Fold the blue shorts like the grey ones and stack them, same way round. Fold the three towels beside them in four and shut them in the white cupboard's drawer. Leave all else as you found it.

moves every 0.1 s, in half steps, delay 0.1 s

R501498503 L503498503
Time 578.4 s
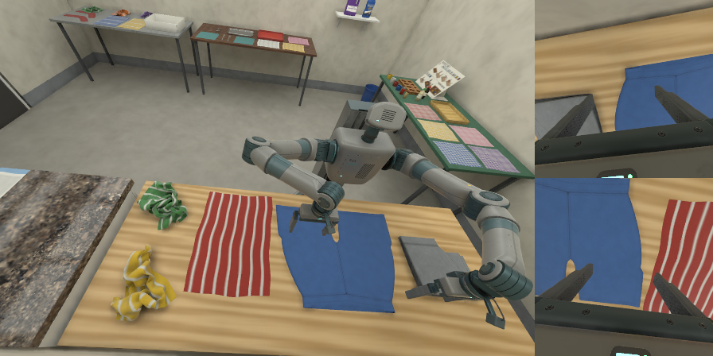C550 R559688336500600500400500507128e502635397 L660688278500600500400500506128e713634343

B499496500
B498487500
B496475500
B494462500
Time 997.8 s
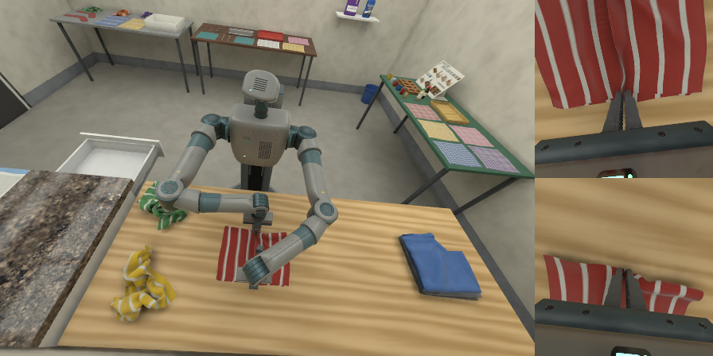C550 R508737355500600499600500496008e424664359 L506737299501600510600500496005e571670348

R499444502 L502446501500498500495
R499420502 L499422502
R501406503502500501500 L499408504496498499500
R501400503 L499402504494500500500
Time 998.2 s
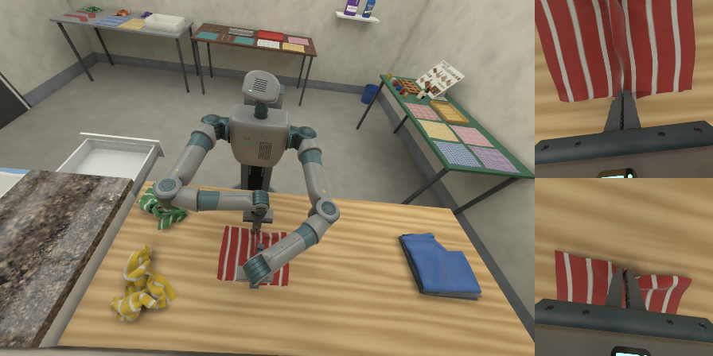C550 R508729355500600500600500496007e423660359 L506729299500600510600500497003e571666347

R501396503 L499396502494500500500e503440503
R499396502 L501396503494500500500
R499396502 L499396502492500499500
R499402502 L499400504492500499500
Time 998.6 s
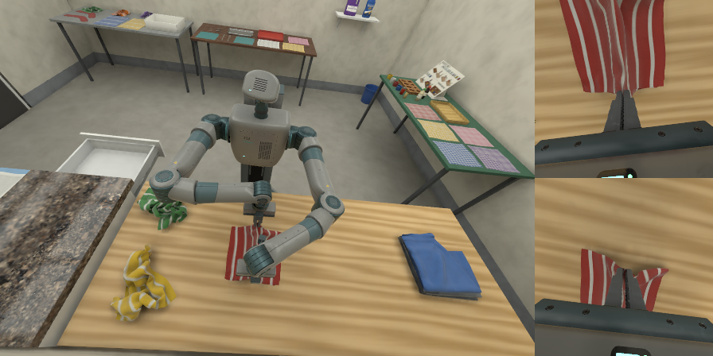C550 R508713354500600501600500496007e424650360 L506713299500600506600500497003e572657348

R499408502 L499406502491500501500
R499416502500498500500 L499416502491498501500
R497428503500492500500 L503426503494492500500
R492436504500482500500 L506436506496484501500
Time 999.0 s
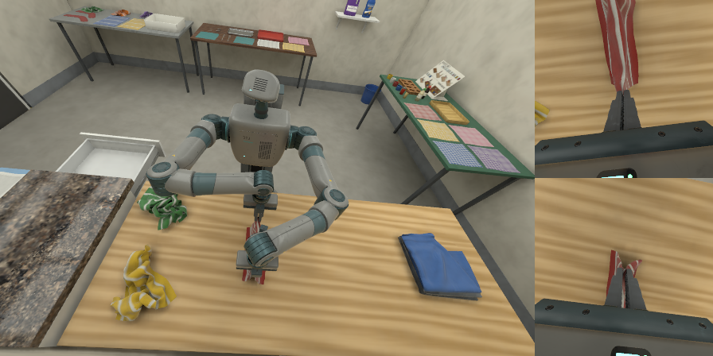C550 R508699354500600501600500497007e424641361 L506699299500600502600500497003e573649348

R482444505500474500500 L512442508498474499500e506464508
R469448505500468500500 L520448511498468499500e514458509
R456454505500466500500 L527452515500464500500e523452512
R449458507500464500500e454474519 L532458519500464500500e530458512
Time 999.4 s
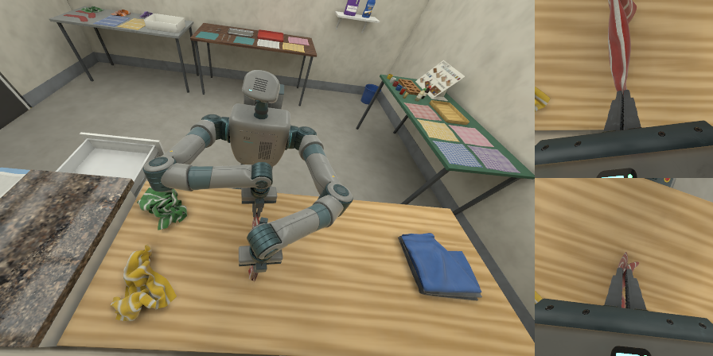C550 R505690354500600501599500510007e423636363 L508690300500600500599500511003e574643349

R448466506500462500500e450466524 L533464521500462500500
R449472507500462500500e448472523 L532472523500462500500
R452480505500462500500e456488517 L529478522500462500500
R455484502500464500500 L525484525500462500500
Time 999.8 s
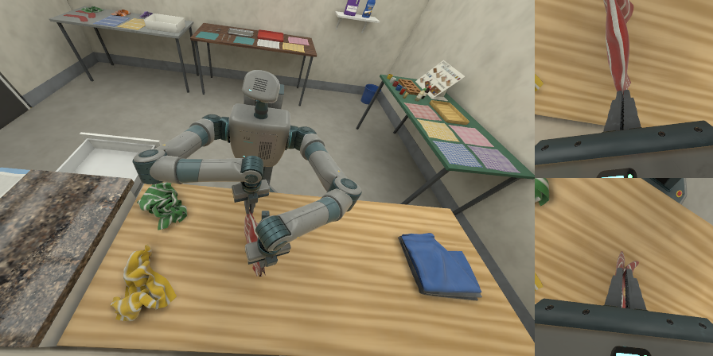C550 R498685355500600501596500528007e415632366 L513685303500600500596500528003e580637351

R456488500500464500500 L524488525501462498500
R456490498500464500500e462498515 L522490528501464498500
R458492495500462500500e462488519 L522490530500464500500e529484509
R458492493500462500500e465488518 L523490533500462500500e531472514
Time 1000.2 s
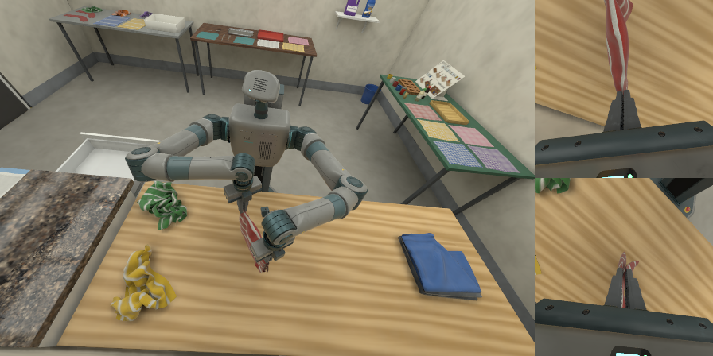C550 R490683355500600500587500549007e409632368 L517683307500600500587500549003e585636353

R459492489500462500500 L520492534500462500500e529474514
R460492487500464500500 L520492534502462501500e529480514
R461494485500464500500 L516496535502462501500
R463496486500464500500e473502512 L514496534502462501500
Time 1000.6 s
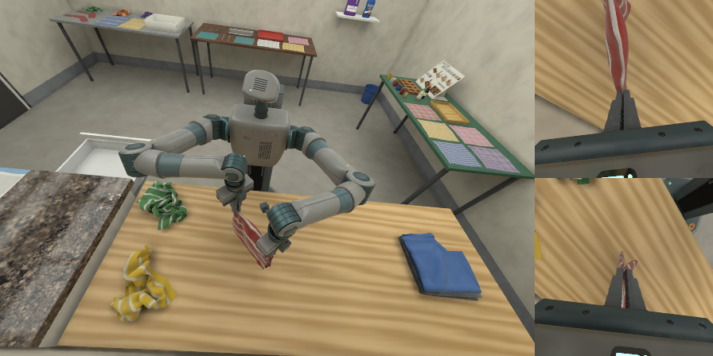C550 R484682353500600501575500566007e403630371 L520682312500600500575500566003e591632355

R466496487500462500500e474488517 L511496537500464500500
R469496486500462500500e476490515 L508496539500464500500
R471498486500462500500 L508496540500462500500
R471498484500464500500 L505498542500462500500
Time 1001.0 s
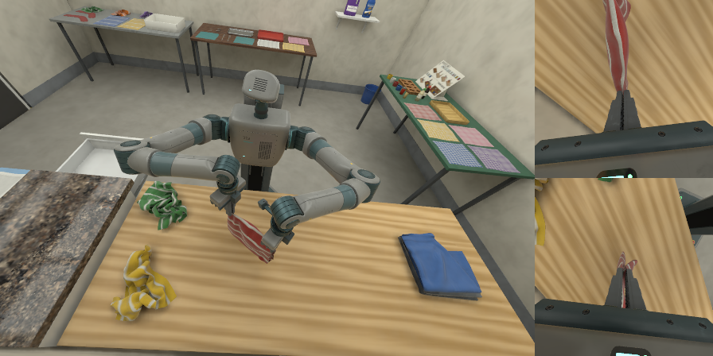C550 R479682350500600501560499580007e399630373 L522681317500600500560500580003e595630357

R472498482499464502500 L503498541501462498500
R473498481500464500500 L503498543501464498500
R475498481500462500500e487502506 L503496543500462500500
R475498479500462500500e486490510 L502498545500462500500
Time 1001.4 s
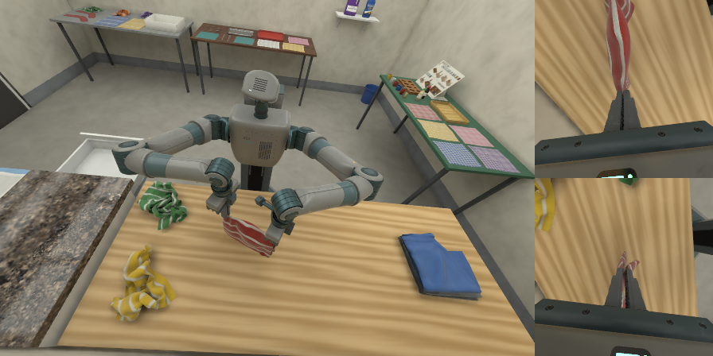C550 R474682347500600501543499590007e396631374 L523681323500600500543500590003e598629358

R476498477498464499500e486492510 L502498547500462500500
R478498478498464499500e490500505 L502498547502464501500
R480500479498466499500 L501498542502466501500
R483500480499470502500 L500498540502470501500
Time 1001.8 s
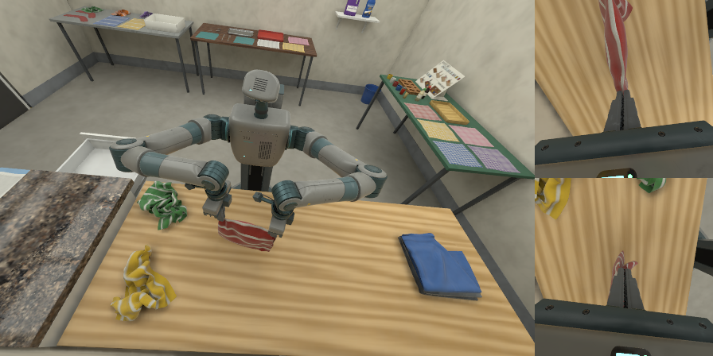C550 R471682344500600501526499596003e394630376 L523681329500600500526500597003e601627360

R489498484499476502500 L500498534501476498500
R491498489499482502500 L501498528501482498500
R496498494500488500500 L501498517500488500500
hold
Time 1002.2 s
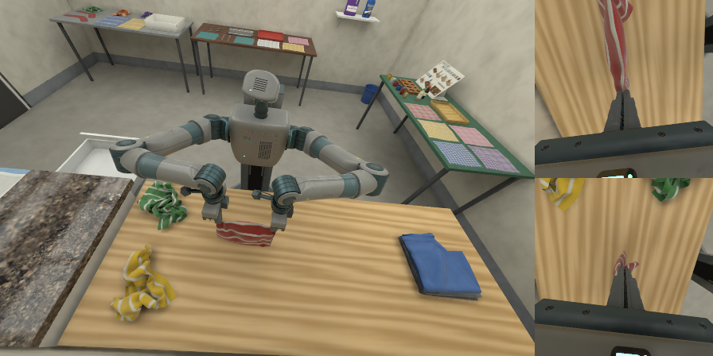C550 R469682341500600501512499599003e393631376 L523681334500600500511500599003e603625361

hold
L501498503
hold
hold
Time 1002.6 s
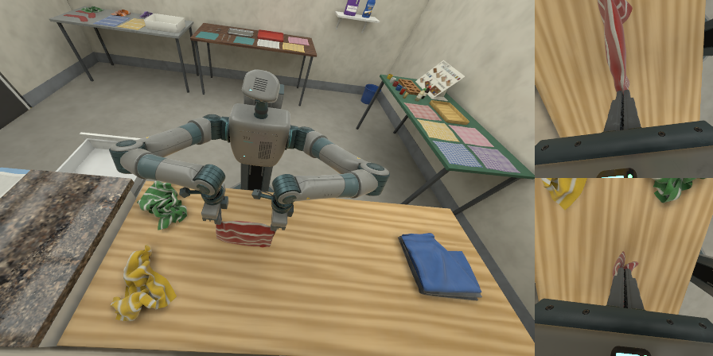C550 R468682340500600501509499600003e393632376 L523681335499600501509500600003e603625361

hold
hold
hold
hold
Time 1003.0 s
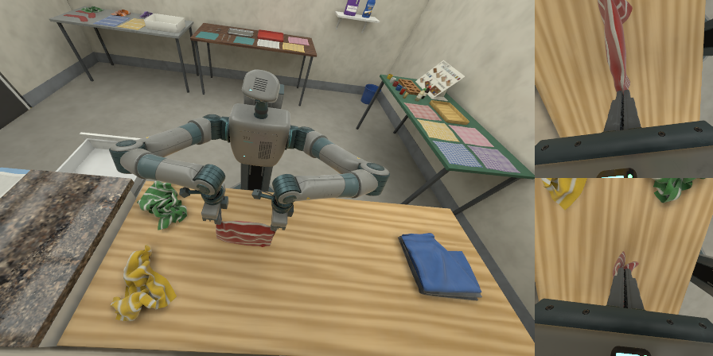C550 R468682340500600501509499600003e393632376 L523681335499600501509500600003e603625361

hold
hold
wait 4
R499498502 B498499500
B492497500
